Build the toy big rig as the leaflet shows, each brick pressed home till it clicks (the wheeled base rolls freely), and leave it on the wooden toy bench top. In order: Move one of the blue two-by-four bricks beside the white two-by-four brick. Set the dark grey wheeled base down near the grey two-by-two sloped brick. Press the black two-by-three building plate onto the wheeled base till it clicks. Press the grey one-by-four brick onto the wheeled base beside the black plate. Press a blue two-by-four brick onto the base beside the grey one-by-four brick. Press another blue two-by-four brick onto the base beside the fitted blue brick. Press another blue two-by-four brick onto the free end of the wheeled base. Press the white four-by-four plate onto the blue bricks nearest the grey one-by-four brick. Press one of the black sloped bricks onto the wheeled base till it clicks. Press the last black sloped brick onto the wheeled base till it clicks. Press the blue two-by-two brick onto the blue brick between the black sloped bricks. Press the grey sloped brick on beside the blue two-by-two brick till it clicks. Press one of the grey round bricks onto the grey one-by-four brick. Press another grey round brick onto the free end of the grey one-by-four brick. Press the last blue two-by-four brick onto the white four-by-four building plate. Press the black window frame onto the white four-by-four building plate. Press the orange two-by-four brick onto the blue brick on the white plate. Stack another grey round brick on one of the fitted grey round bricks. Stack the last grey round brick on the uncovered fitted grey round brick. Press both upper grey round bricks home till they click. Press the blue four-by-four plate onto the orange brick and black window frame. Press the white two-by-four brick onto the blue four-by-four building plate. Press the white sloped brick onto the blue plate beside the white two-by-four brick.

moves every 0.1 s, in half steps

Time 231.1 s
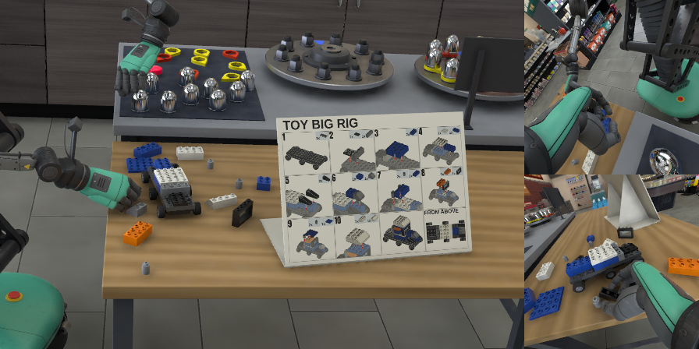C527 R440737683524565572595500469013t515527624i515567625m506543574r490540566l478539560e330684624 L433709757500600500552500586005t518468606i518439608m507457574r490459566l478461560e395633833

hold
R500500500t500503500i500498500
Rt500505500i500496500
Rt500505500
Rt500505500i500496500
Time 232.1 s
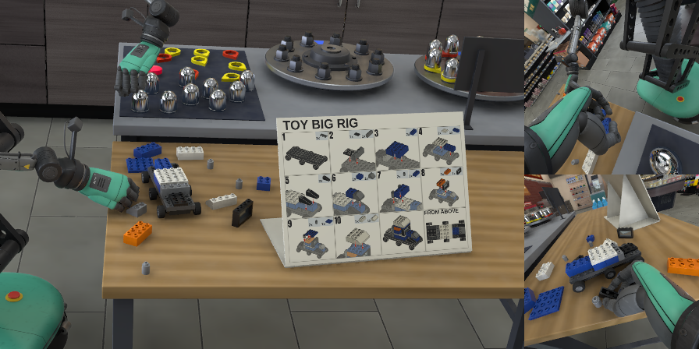C527 R440737683524565572595500469004t515534625i515562626m506543574r490540566l479539560e330684624 L433709757500600500552500586005t518468606i518439608m507457574r490459566l478461560e395633833

Ri501493498
Rt500508498i501493498m500500497r500500497
Rm500500497r500500497l500500497
Rm500500497r500500497
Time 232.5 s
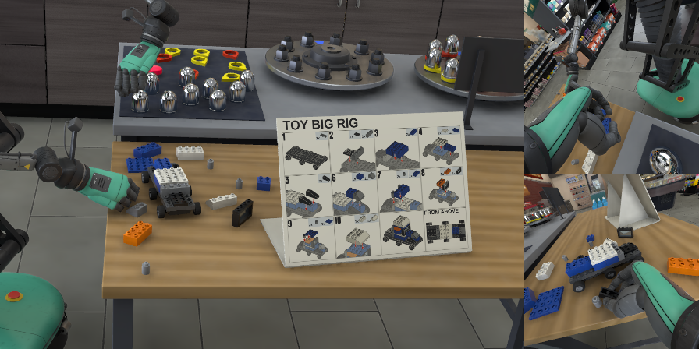C527 R440737683524565572595500469003t515534624i516561625m506544570r490540563l479539557e330684624 L433709757500600500552500586005t518468606i518439608m507457574r490459566l478461560e395633833

R500496500t501505499i501495499m500500497r500500497
R500480500t501504499i501496499m500500497r500501498l500501499
R499462498497500499500m500500499
R502452496489498495500
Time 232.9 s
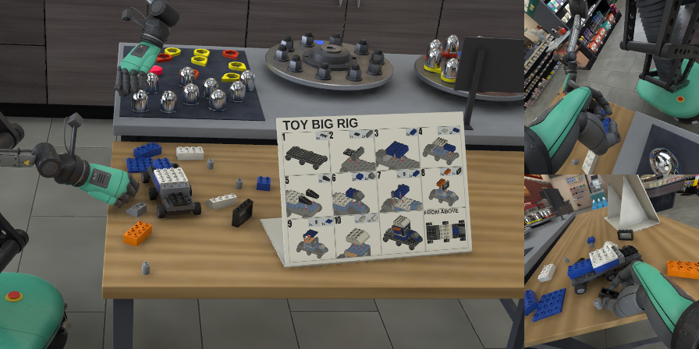C527 R440733683524566572595499469003t515534624i516561625m507544567r490541560l479540554e329684623 L433709757500600500552500586005t518468606i518439608m507457574r490459566l478461560e395633833

R506452491481496489500r500501500
R512456485476494485500
R514462481470492484500
R516468477467490483500
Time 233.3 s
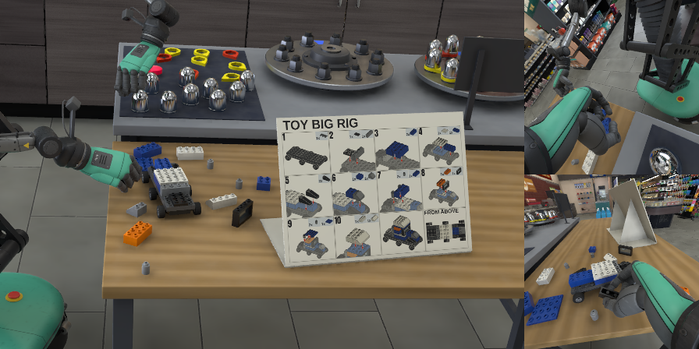C527 R442724680528574561596485474003t515534624i516561625m507544567r490541560l479540554e329683622 L433709757500600500552500586005t518468606i518439608m507457574r490459566l478461560e395633833

R518472476467490483500
R521476474467490483500
R522478471467490483500
R520482469466490485500e515480483
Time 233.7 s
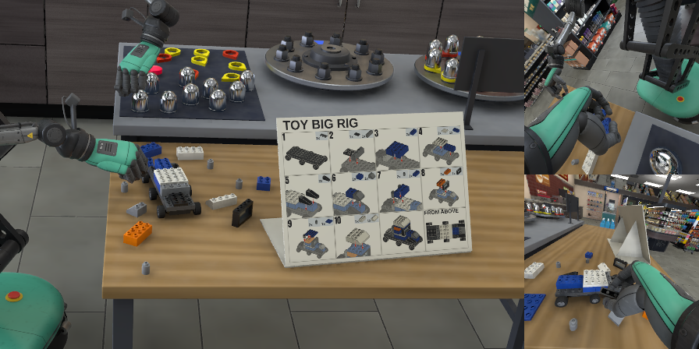C527 R446720673533583544594469487003t515534624i516561625m507544567r490541560l479540554e331680619 L433709757500600500552500586005t518468606i518439608m507457574r490459566l478461560e395633833

R520486469467490486500
R522488468467490486500
R523490470468490488500
R522492468466490489500
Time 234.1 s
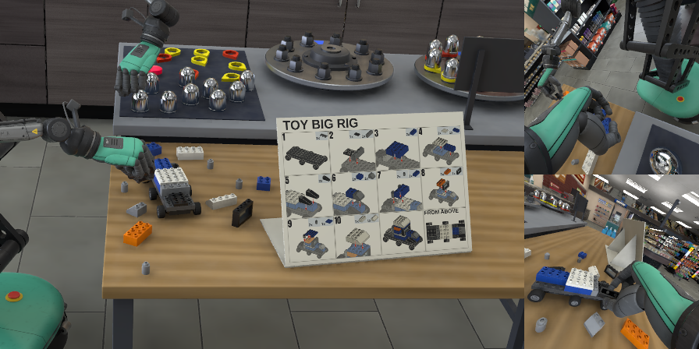C527 R451717666539588526591458503003t515534624i516561625m507544567r490541560l479540554e334676616 L433709757500600500552500586005t518468606i518439608m507457574r490459566l478461560e395633833

R524494467464490490500
R524498467464488490500
R523500470466488492500
R522500468466490492500
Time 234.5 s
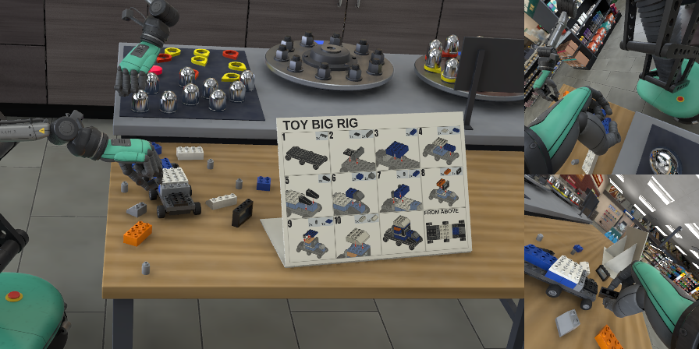C527 R457717659545589507587455521003t515534624i516561625m507544567r490541560l479540554e338673615 L433709757500600500552500586005t518468606i518439608m507457574r490459566l478461560e395633833

R522502468464490493500
R522504468465490495500
R523506470465490495500
R522508468463490496500
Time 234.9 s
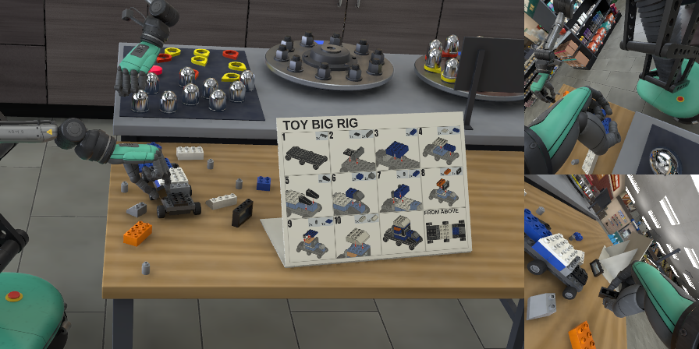C527 R462718652549586488582459539003t515534624i516561625m507544567r490541560l479540554e342670614 L433709757500600500552500586005t518468606i518439608m507457574r490459566l478461560e395633833

R523510470463488496500
R523512470464490497500
R522516471463490498500
R522518471464492500500
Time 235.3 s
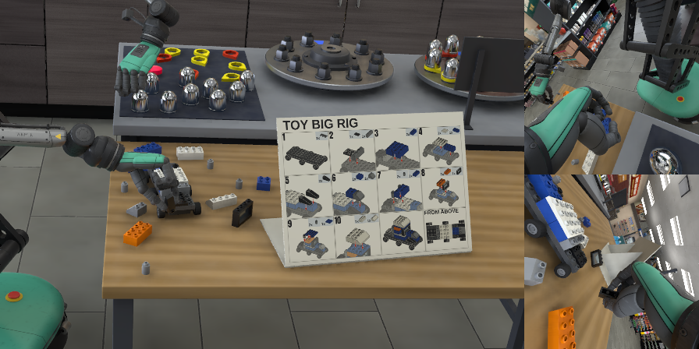C527 R467721645553579470578469555003t515534624i516561625m507544567r490541560l479540554e347669615 L433709757500600500552500586005t518468606i518439608m507457574r490459566l478461560e395633833

R520520472464492500500
R520522472464492500500
R519526475462492501500
R516530480465492502500
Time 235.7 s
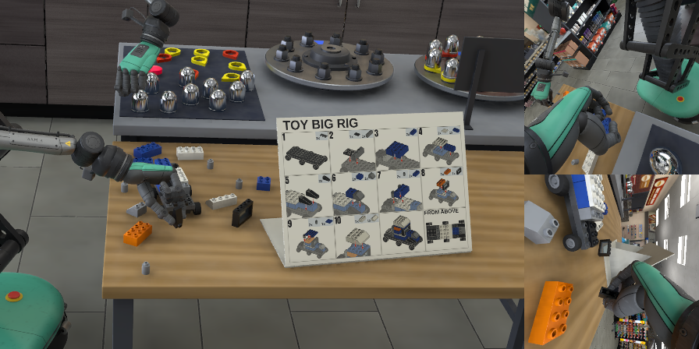C527 R471725638555569453574486566003t515534624i516561625m507544567r490541560l479540554e352669617 L433709757500600500552500586005t518468606i518439608m507457574r490459566l478461560e395633833

R512530482468494502500
R508524487474496501500
R504518492481498501500
R501510497
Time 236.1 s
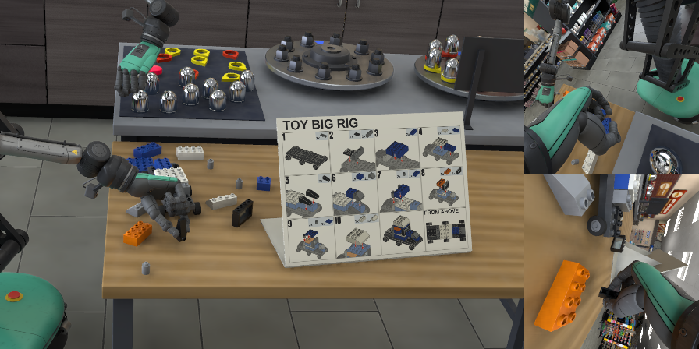C527 R473730635556559443572499570003t515534624i516561625m507544567r490541560l479540554e354671620 L433709757500600500552500586005t518468606i518439608m507457574r490459566l478461560e395633833

R500502500
R500500500500500500500
hold
hold
R498498504500508500500
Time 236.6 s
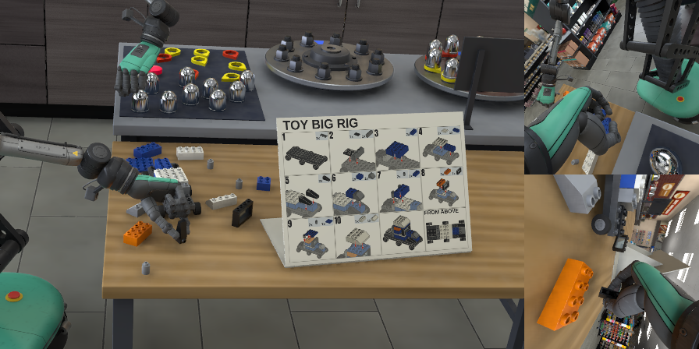C527 R473731635556559442572500570003t515534624i516561625m507544567r490541560l479540554e355671620 L433709757500600500552500586005t518468606i518439608m507457574r490459566l478461560e395633833

R495496511500516500500
R493498514500524500500
R491498516500528500500e507520522
R491498516500530500500
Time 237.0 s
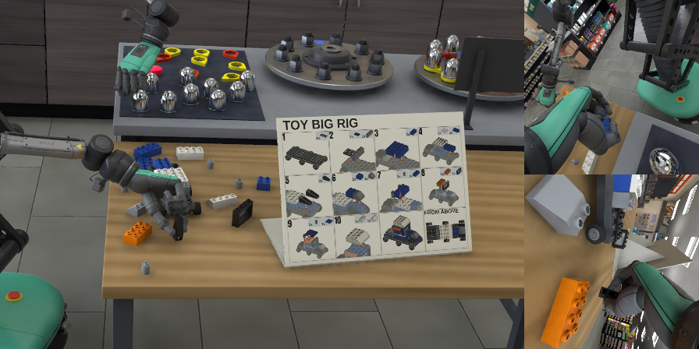C527 R471730637545559433583500556003t515534624i516561625m507544567r490541560l479540554e355675624 L433709757500600500552500586005t518468606i518439608m507457574r490459566l478461560e395633833

R493500514500528500500
R495502511500528500500
R495504511500528500500
R497506509500528500500
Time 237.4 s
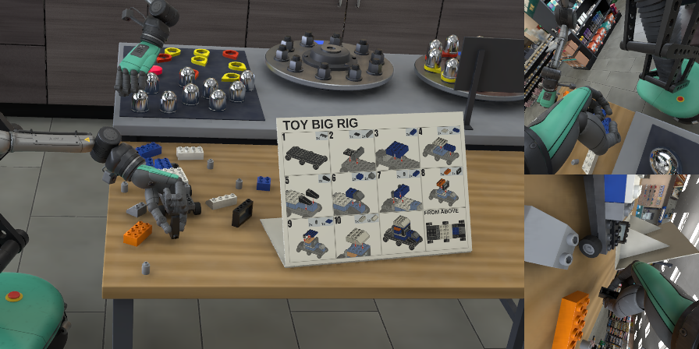C527 R470731639531559425592500538003t515534624i516561625m507544567r490541560l479540554e358679630 L433709757500600500552500586005t518468606i518439608m507457574r490459566l478461560e395633833

R498508508500526500500
R499510506499518498500
R498512504499510498500
R498514501
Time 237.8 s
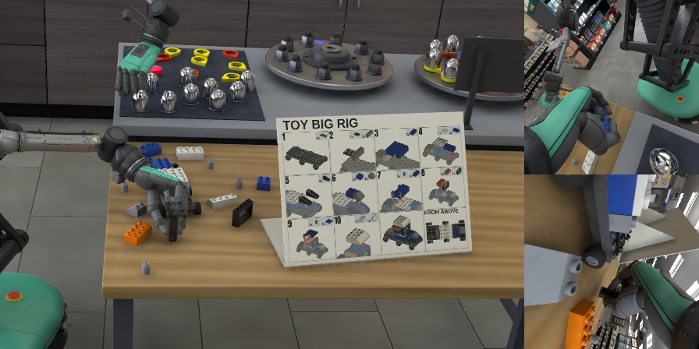C527 R469733640522559422596500527003t515534624i516561625m507544567r490541560l479540554e361682636 L433709757500600500552500586005t518468606i518439608m507457574r490459566l478461560e395633833

R500508500
R499506503
R498504504
R499504506
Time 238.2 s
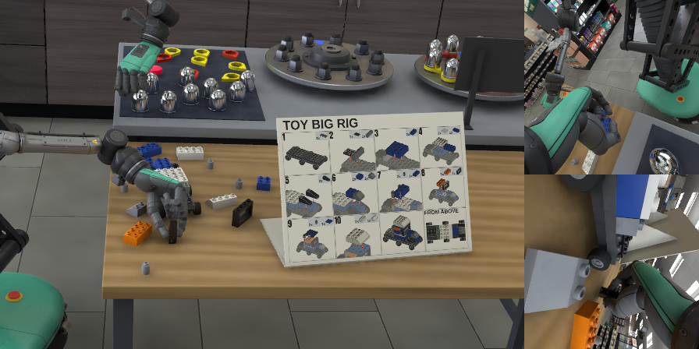C527 R469735641522559422596500527003t515534624i516561625m507544567r490541560l479540554e361682637 L433709757500600500552500586005t518468606i518439608m507457574r490459566l478461560e395633833

R499502506t501503499i500496499
Rt500501500i500499500
Rt500499500i500501500
Rt500499500i500502500
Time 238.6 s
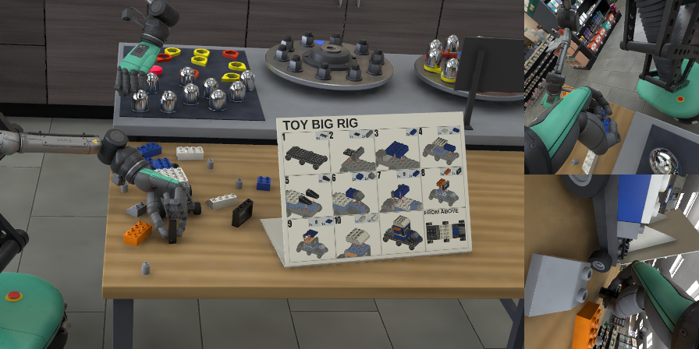C527 R469735641522559422596500527005t515533625i516562626m507544567r490541560l479540554e361683638 L433709757500600500552500586005t518468606i518439608m507457574r490459566l478461560e395633833

Rt500498500i500502500
Rt500498500i500503500
Rt500494500i500505500m500500501r500500501l500500501
Rt500494500m500499503r500499503l500499502
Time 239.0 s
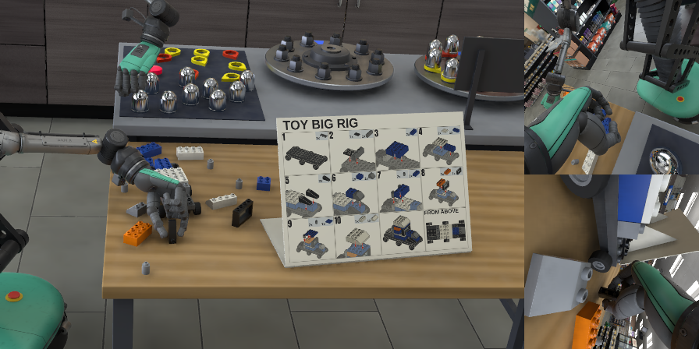C527 R469735641522559422596500527011t515529624i516566625m507544568r490541560l478540555e361683638 L433709757500600500552500586005t518468606i518439608m507457574r490459566l478461560e395633833

Ri499503500m500499504r500499505l501498503
hold
Rm500500502l500500502
Rm500500502r500500502
Rm500500502l500500501
Rl500500502
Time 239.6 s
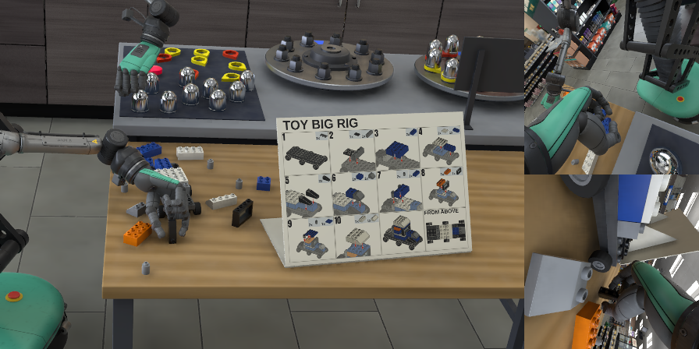C527 R469735641522559422596500527015t515526624i515568625m507542573r491540566l479539559e361683638 L433709757500600500552500586005t518468606i518439608m507457574r490459566l478461560e395633833

Rm500501502
R500500500501500502500
R499498498507500503500
R499496498512500504500
R501496497523500506500
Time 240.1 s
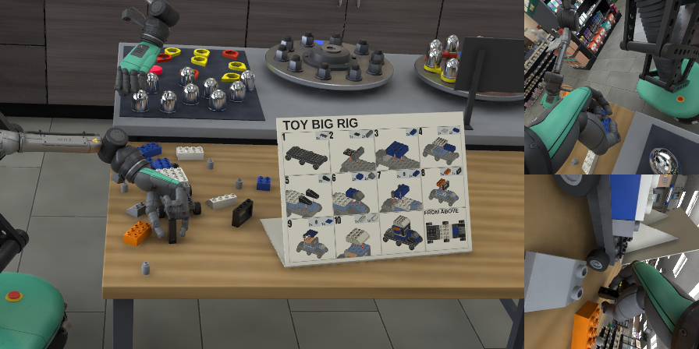C527 R469735641521562425596500527015t515526624i515568625m507543574r491540566l478539560e361682637 L433709757500600500552500586005t518468606i518439608m507457574r490459566l478461560e395633833

R502496496532500508500
R501494494536500510500
R501494494537500509500
R502492496538500510500
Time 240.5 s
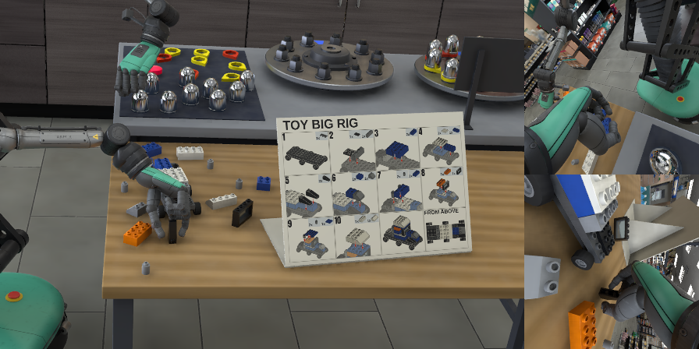C527 R469735641516580442596500527015t515526624i515568625m507543574r491540566l478539560e360680633 L433709757500600500552500586005t518468606i518439608m507457574r490459566l478461560e395633833

R501494494538500510500
R501496494538500510500
R502498492538500510500
R503494493538500510500
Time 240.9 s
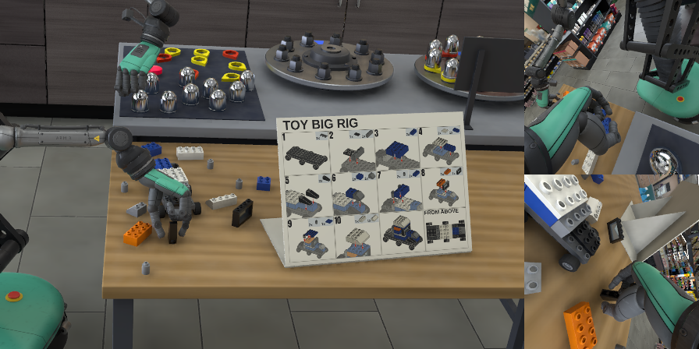C527 R469734640509593466596500527015t515526624i515568625m507543574r491540566l478539560e361677630 L433709757500600500552500586005t518468606i518439608m507457574r490459566l478461560e395633833

R501496494538500510500
R501498494540500509500
R503498493539500508500
R503498493537500509500
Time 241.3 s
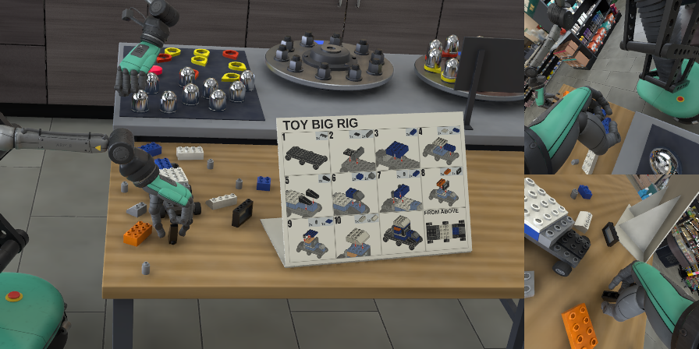C527 R469734640502600492596500527015t515526624i515568625m507543574r491540566l478539560e363675629 L433709757500600500552500586005t518468606i518439608m507457574r490459566l478461560e395633833

R501500494538500510500
R501500494537500512500
R501500494533500509500
R502500496526500507500
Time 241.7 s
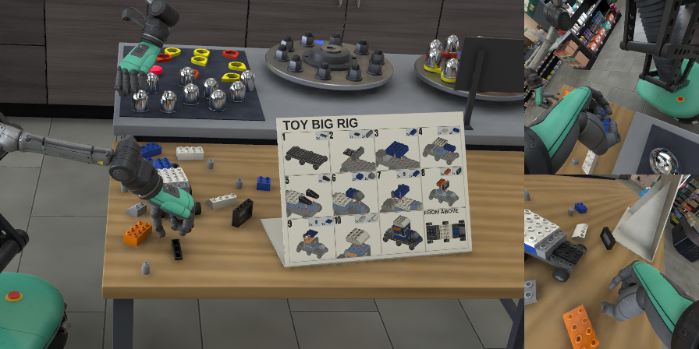C527 R470734640495598518596500527015t515526624i515568625m507543574r491540566l478539560e368672632 L433709757500600500552500586005t518468606i518439608m507457574r490459566l478461560e395633833

R501500497519500504500
hold
R499500498503500501500
hold
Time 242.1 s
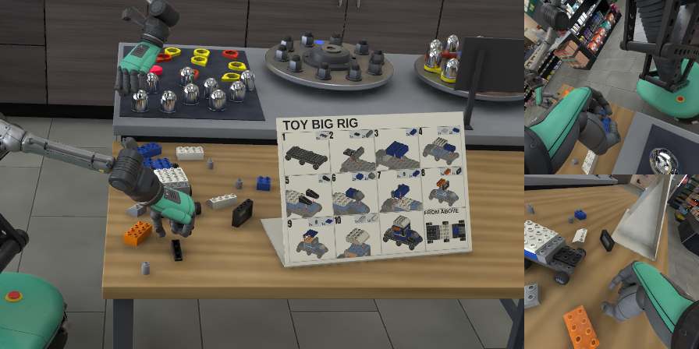C527 R470734640493596527596500527015t515526624i515568625m507543574r491540566l478539560e371671634 L433709757500600500552500586005t518468606i518439608m507457574r490459566l478461560e395633833

hold
R500486500492500498500
R499470498483500497500
R499460491475500495500e471492467
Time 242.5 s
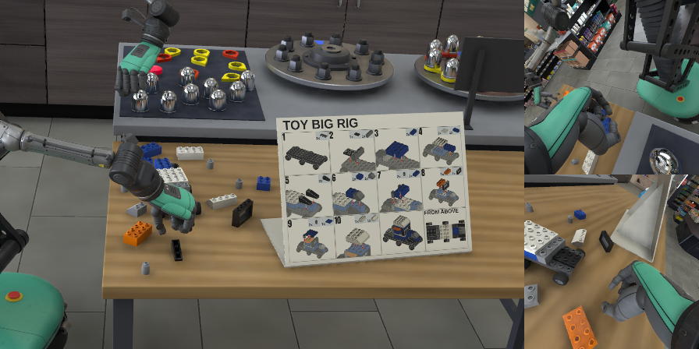C527 R470731639494598521596500527015t515526624i515568625m507543574r491540566l478539560e369671631 L433709757500600500552500586005t518468606i518439608m507457574r490459566l478461560e395633833

R497458485471500493500
R500460478470500491500
R502466474470500491500
R503474469468500492500
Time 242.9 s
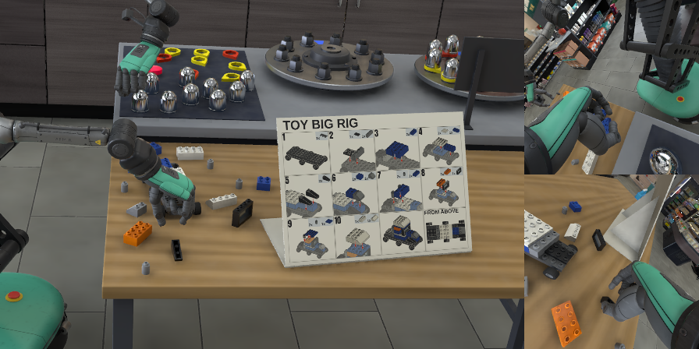C527 R470724634500600500596500527015t515526624i515568625m507543574r491540566l478539560e364669625 L433709757500600500552500586005t518468606i518439608m507457574r490459566l478461560e395633833

R502482467468500492500
R501490473474500493500
R499494481481500493500
R501498490
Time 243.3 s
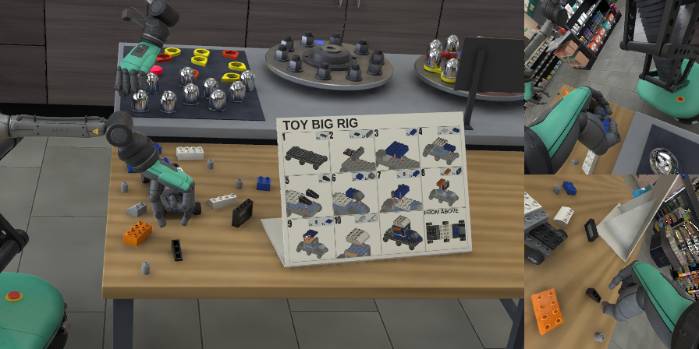C527 R471721628505598481596500527015t515526624i515568625m507543574r491540566l478539560e362668623 L433709757500600500552500586005t518468606i518439608m507457574r490459566l478461560e395633833

R501500497497500499500
hold
hold
R499502503492500498500
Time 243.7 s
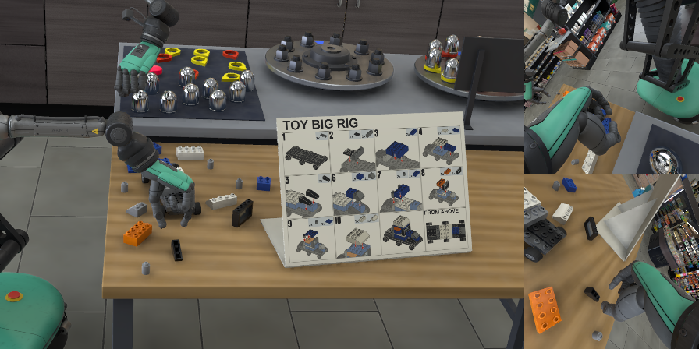C527 R471721628505598480596500527015t515526624i515568625m507543574r491540566l478539560e362668623 L433709757500600500552500586005t518468606i518439608m507457574r490459566l478461560e395633833

R501506504483500497500
R500512507477500494500
R501518509473500492500
R502520511470500491500
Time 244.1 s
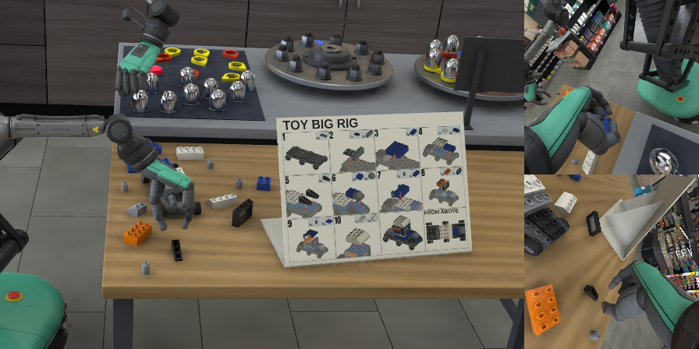C527 R471723628510593466596500527015t515526624i515568625m507543574r491540566l478539560e361670623 L433709757500600500552500586005t518468606i518439608m507457574r490459566l478461560e395633833

R502522511468500492500
R503522508467500491500
R500526507467500491500
R500526507467500491500
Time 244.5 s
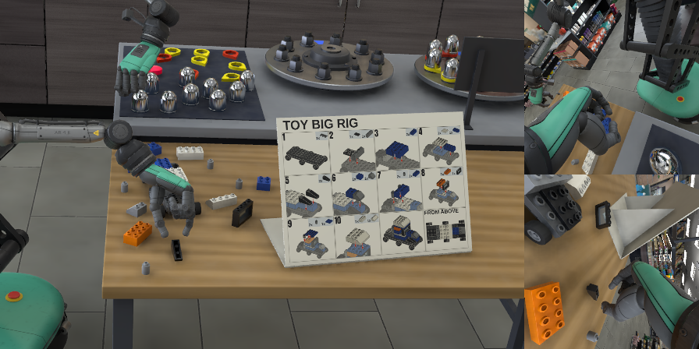C527 R472728629515582445596500527015t515526624i515568625m507543574r491540566l478539560e361674627 L433709757500600500552500586005t518468606i518439608m507457574r490459566l478461560e395633833

R500528507468500492500
R501532504477500494500
R499534503485500496500
R501528502
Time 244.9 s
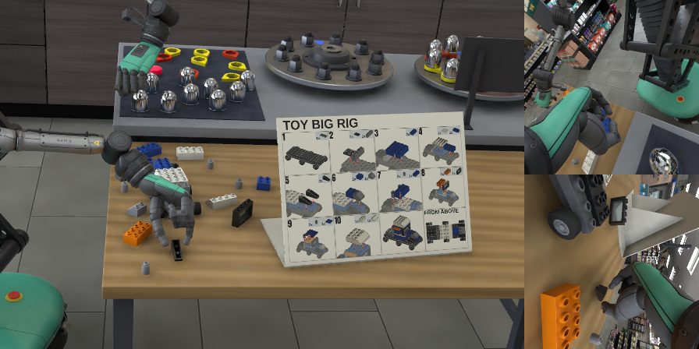C527 R472734630519571432596500527015t515526624i515568625m507543574r491540566l478539560e361678631 L433709757500600500552500586005t518468606i518439608m507457574r490459566l478461560e395633833

R500522500
R500512500
hold
hold
